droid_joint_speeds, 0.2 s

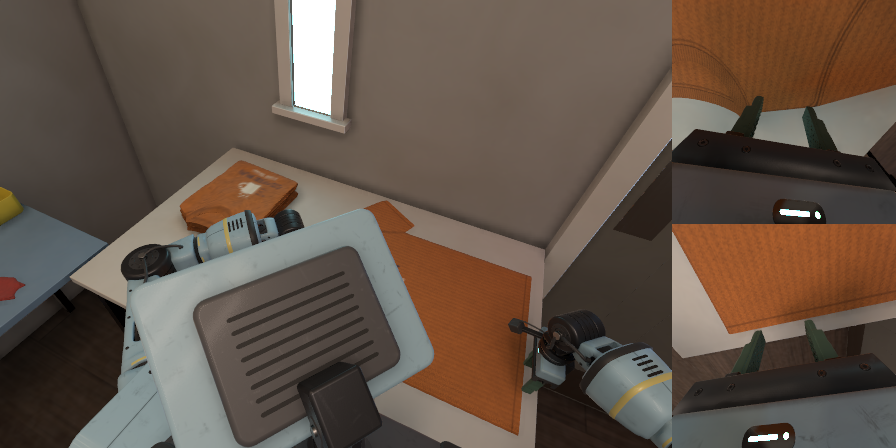R joints 139 55 -112 98 -81 80 -50, 539 -332 71, 0 0 -100, 100 0 0, 56. L joints 115 52 -79 100 86 -95 -43, 534 288 65, 1 -1 -100, -100 1 -1, 56. Torso joints 323. Base. Camera 14 -27 887, 67 26 -70, 41 -91 5

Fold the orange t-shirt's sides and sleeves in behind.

[-0.02, 0.00, 0.00, 0.00, -0.01, -0.01, 0.00, 0.49, -0.02, 0.00, 0.00, 0.00, -0.01, 0.02, -0.01, 0.49, 0.000, 0.000, 0.000, 0.00]
